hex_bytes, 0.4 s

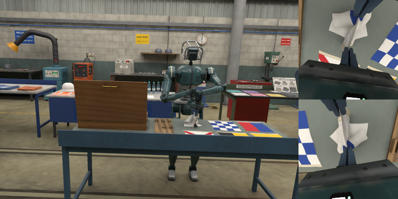R 449 550 2118, 1 99 -13, -99 0 -13, 3. L 458 548 2016, -2 99 13, 99 0 13, 3. Base. Camera 663, 1 20 98, 100 -3 0

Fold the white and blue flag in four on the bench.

82181A76980B7FD78DF3480A81376081A80D795F38800800800
